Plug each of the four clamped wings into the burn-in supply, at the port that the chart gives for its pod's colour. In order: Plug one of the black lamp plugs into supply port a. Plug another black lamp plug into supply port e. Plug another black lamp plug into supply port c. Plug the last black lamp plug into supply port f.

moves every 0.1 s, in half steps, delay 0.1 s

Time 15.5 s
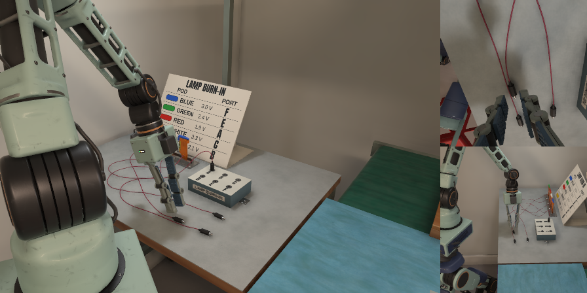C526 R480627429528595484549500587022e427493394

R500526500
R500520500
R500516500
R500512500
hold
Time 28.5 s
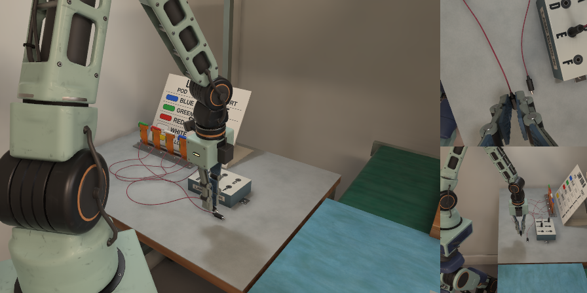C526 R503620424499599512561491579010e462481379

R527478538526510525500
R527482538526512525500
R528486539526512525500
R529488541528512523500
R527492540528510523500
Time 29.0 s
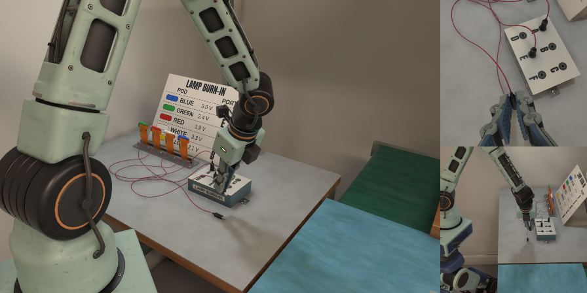C526 R510615434479590537571488569010e476483377

R525494539526510525500
R528498542526512525500
R527500540526512525500
R524502537526512525500
R521506534525512523500
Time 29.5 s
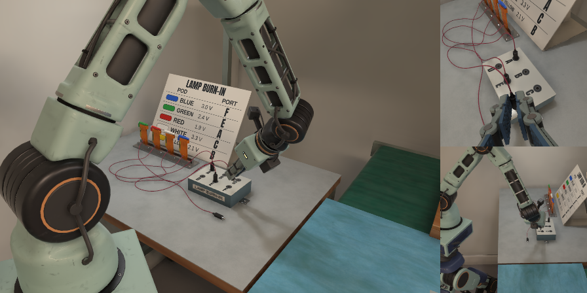C526 R518614445465572560580490559010e493492380

R520508533525512523500
R518510530526512525500
R516514528526512525500
R514516522526512525500
R508518519525512523500
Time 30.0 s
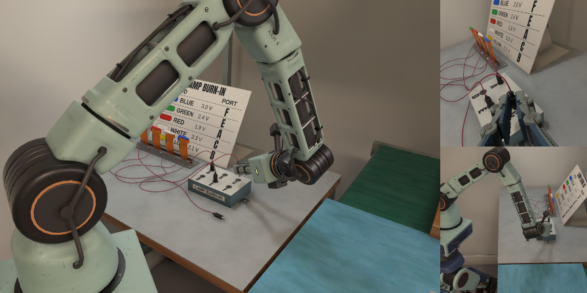C526 R523617454459546579588497548010e510506382

R504518517519508516500
R500516513509504508500
R499510508
hold
R500500500
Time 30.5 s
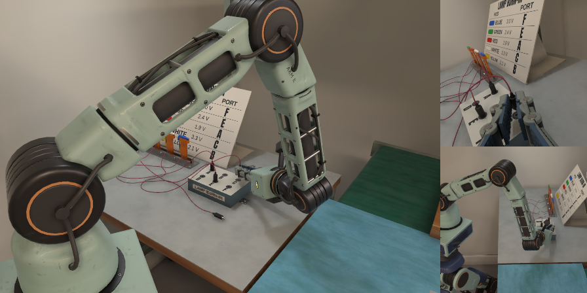C526 R523621457459532585590501543010e520518382

hold
hold
R497502497503500500500
R496506495504500502500
R497506497505500503500
R497506500
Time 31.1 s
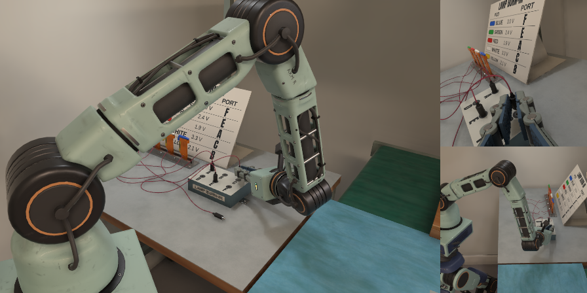C526 R523621456459531586590500543010e521519382

R498508501
R500508500
R500512500
R500516500
R500520500
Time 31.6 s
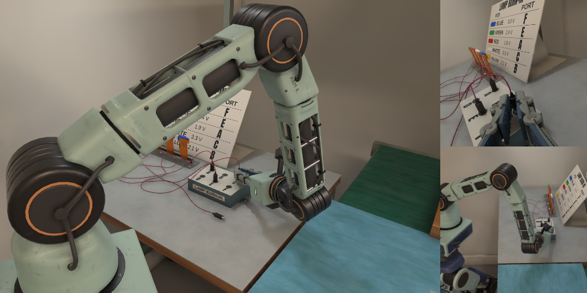C526 R523623456458528586590500543010e522521382

R500524500
R500526500
R500528500
hold
hold
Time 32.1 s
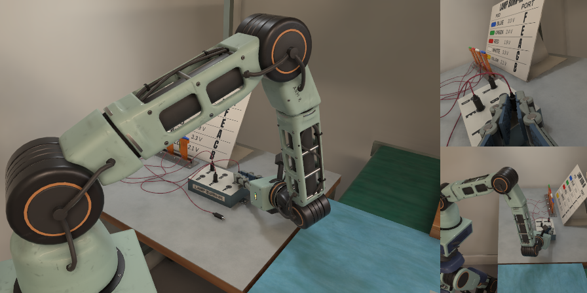C526 R523625456458526587590500544010e524525382

R500514500
R500506500
R500500500
R502498499
R500496497
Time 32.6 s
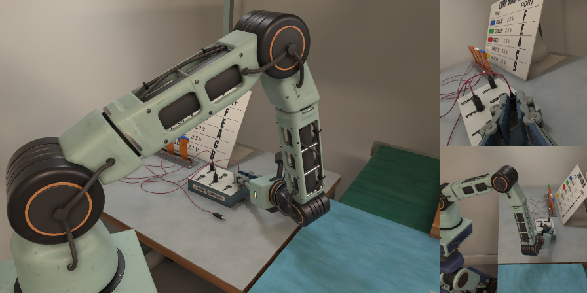C526 R523625457458528586590500543010e523523382

hold
hold
R500496497500500500512
hold
hold
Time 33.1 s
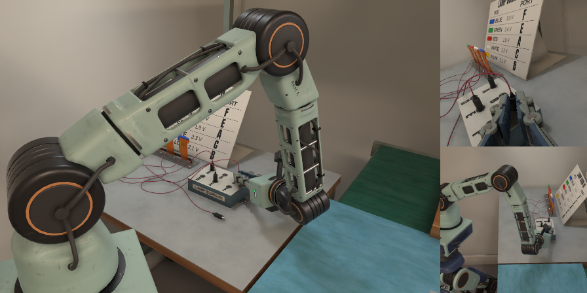C526 R523625457459529586590500543011e523522383

hold
hold
hold
R505492490496498495500
R507484481491496492500
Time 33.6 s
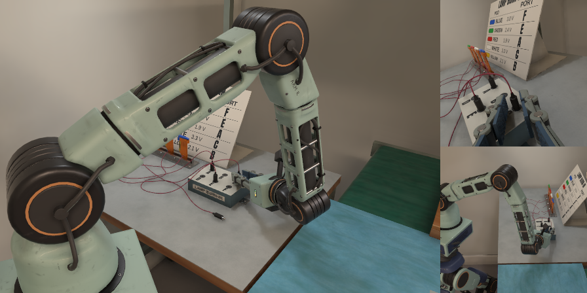C526 R523625456459529586590500543022e523522382

R505480475483494486500
R501480473475492480500
R496480474472492477500
R495482475472492479500
R493486477472490479500
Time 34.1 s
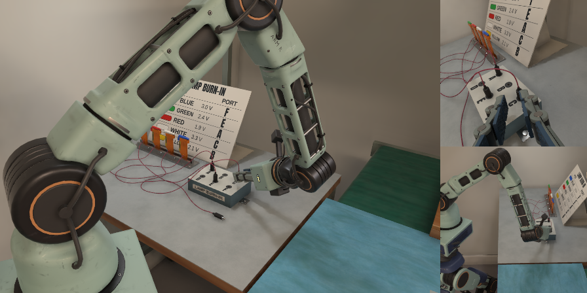C526 R523619449461553575587495549022e512507382

R489488475472490477500
R486490478472492477500
R483490477472492477500
R482494479471492478500
R480496480472492479500
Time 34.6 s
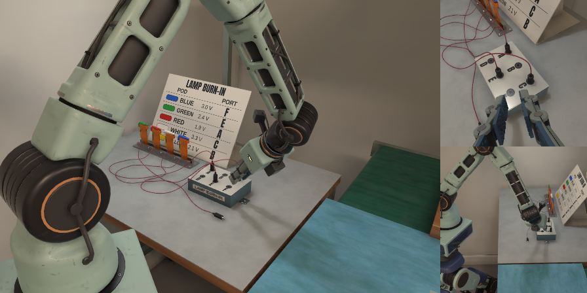C526 R520616442470578555581491558022e494493381

R479498481472490479500
R479500481472490477500
R480502483472492477500
R479504484471492478500
R477508485471492478500
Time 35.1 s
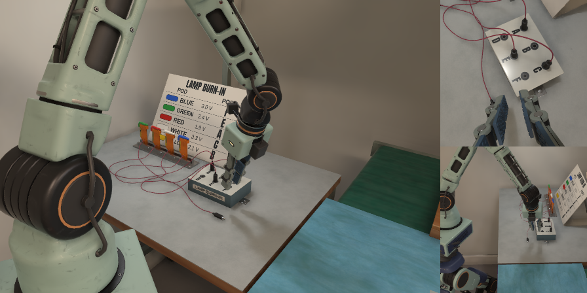C526 R515615437485594531574490566022e477486382

R477510488472492477500
R477510488472492477500
R480512488472492479500
R482516492471492478500
R482518494471492478500
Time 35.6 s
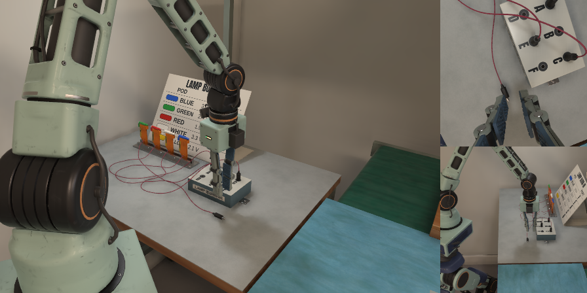C526 R509618434504600505567494574022e462485387

R483518496472490477500
R489518496473492478500
R492520499477494480500
R494520500483496486500
R497512500491496492500
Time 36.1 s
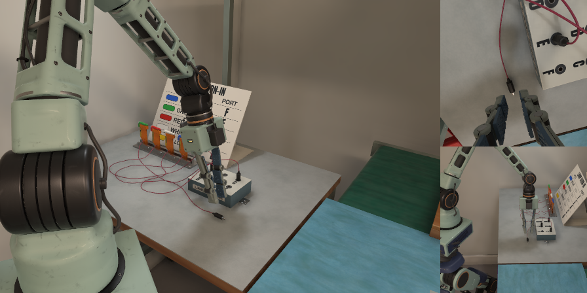C526 R506623434524595482561499579022e445494400

hold
R499500498500500500500
hold
hold
hold
R500514500
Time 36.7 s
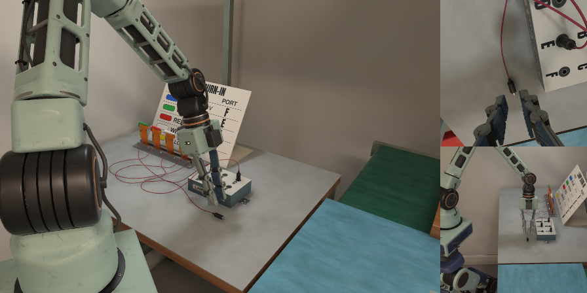C526 R505624434526594480560500580022e443496403

R500526500
R500532500
R500528500501500502500
R500524500
R499520498
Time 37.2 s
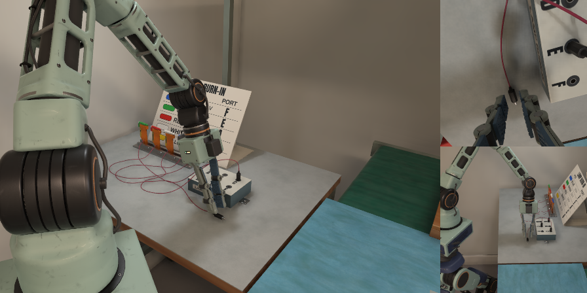C526 R505630434526595480560500580022e443499406

R499516498
R500512500
hold
hold
R500500500
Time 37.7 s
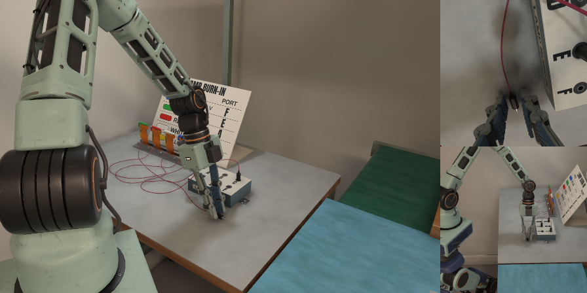C526 R505634434526595481560500580022e444501408

hold
R500500500500500500478
hold
hold
hold
hold
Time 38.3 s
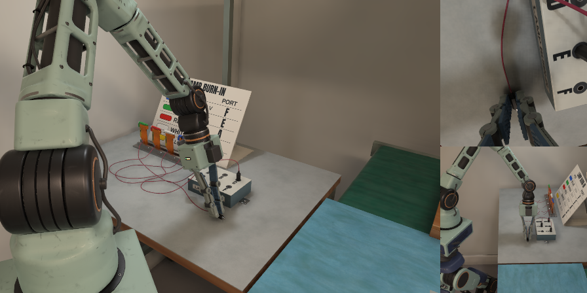C526 R505634434526595481560500580011e444501408

hold
R500498500
R501484502507502505500
R503468500515504511500
R506460500520506517500
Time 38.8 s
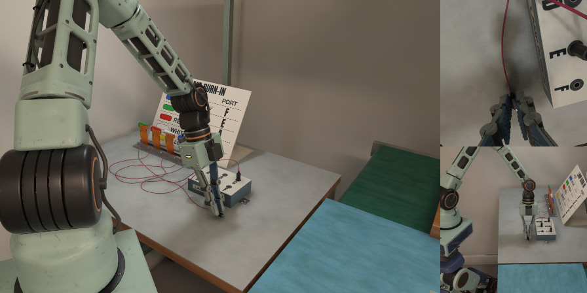C526 R505631434523596484561499579010e445500407

R508460503524508522500
R509462508526508525500
R511466507528508523500
R509470508527508522500
R511472509527508522500
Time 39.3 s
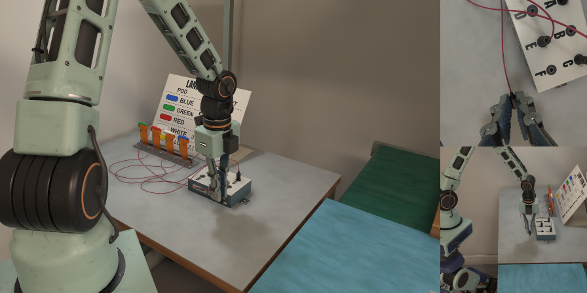C526 R508621435503600506567493574010e461487391

R512474511528510523500
R512478511528508523500
R513482512527508522500
R512484514527508522500
R513488515528508523500
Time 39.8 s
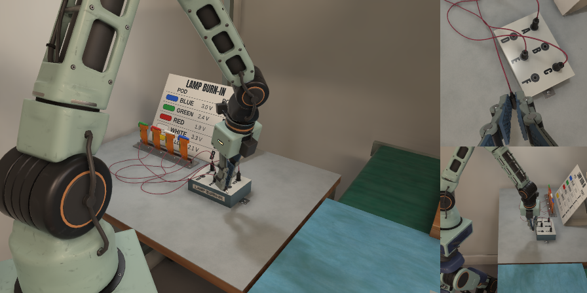C526 R511615438484594532575491566010e474484380

R513492515528508523500
R512494514528508523500e558516488
R512496514529510522500
R512500514529510522500
R512502514527508522500
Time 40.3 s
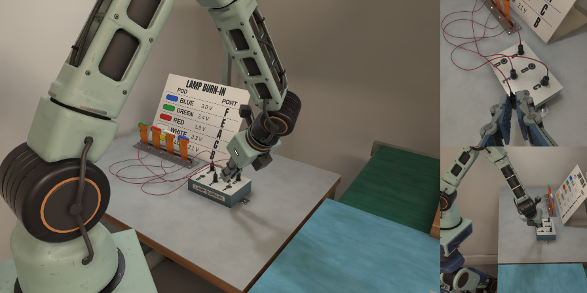C526 R514614442469576557582491557010e489488377

R509504513527508522500
R508508512528508523500
R508510512528510523500
R509512511528510523500
R503516510528508521500
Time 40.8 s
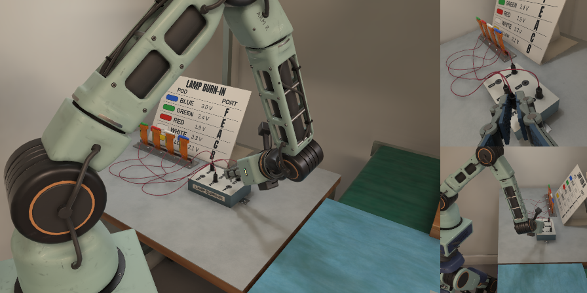C526 R516616445460551576587496548010e506499377

R502518509525508520500
R502518509519506516500
R499516508511504509500
hold
hold
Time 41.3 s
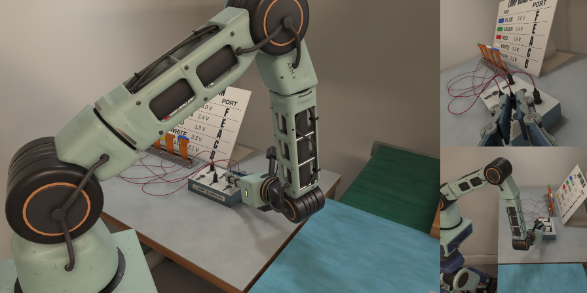C526 R516620448459531585590501543010e520514377

R500500500
R500502500
hold
R499506498504500499500
R497508497506500500500
